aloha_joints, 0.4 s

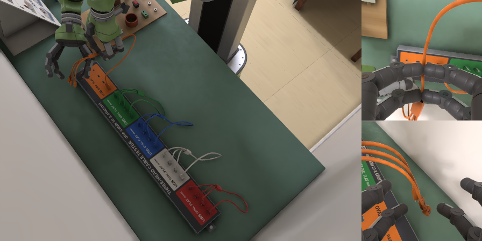R joints 5 -9 48 46 80 -53 16, 671 -84 92, 73 59 -36, 67 -72 19, 87, tips 18 -46 147, 18 58 146, -18 28 146, -18 -28 147. L joints -27 18 36 62 125 137 58, 564 -35 142, 15 -2 -99, 11 99 0, 0, tips 18 8 132, 18 -5 132, -18 -6 132, -18 7 132. Torso joints 735. Base. Camera 885 431 980, -32 -17 -93, -61 79 6
[-0.475, 0.311, 0.633, 1.077, 2.179, 2.392, 1.005, 0.00, 0.018, 0.008, 0.132, 0.018, -0.005, 0.132, -0.018, -0.006, 0.132, -0.018, 0.007, 0.132, 0.082, -0.156, 0.834, 0.799, 1.390, -0.917, 0.275, 0.69, 0.018, -0.046, 0.147, 0.018, 0.058, 0.146, -0.018, 0.028, 0.146, -0.018, -0.028, 0.147, 0.735, 0.000, 0.000, 0.000]

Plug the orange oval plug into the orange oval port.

[-0.475, 0.309, 0.634, 1.079, 2.179, 2.392, 1.005, 0.00, 0.018, 0.000, 0.127, 0.018, 0.007, 0.124, -0.018, 0.006, 0.125, -0.018, -0.004, 0.124, 0.042, -0.137, 0.794, 0.798, 1.373, -0.801, 0.214, 0.69, 0.018, -0.046, 0.147, 0.018, 0.058, 0.146, -0.018, 0.028, 0.146, -0.018, -0.027, 0.147, 0.735, 0.000, 0.000, 0.000]
